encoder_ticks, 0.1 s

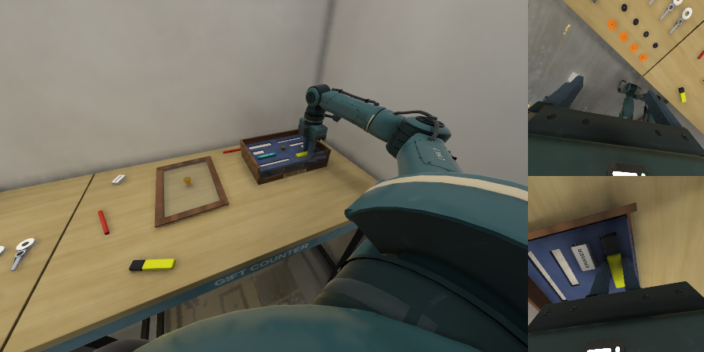R joints 78 72 -72 69 84 -94 102, 459 -561 68, 0 0 -100, -96 28 0, 22. L joints 148 62 -129 82 112 -107 27, 425 445 287, 0 0 -100, 22 -98 0, 110. Torso joints 298. Base. Head -38 39. Camera 96 -53 436, 61 -48 -64, -62 -78 0
2934,2869,1227,2831,3004,975,3208,22,3729,2757,577,2981,3320,827,2350,110,298,0,0,2048,1612,2497

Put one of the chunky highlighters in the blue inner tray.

2932,2869,1227,2831,3005,976,3208,32,3729,2757,577,2981,3320,827,2350,110,298,0,0,2048,1611,2497
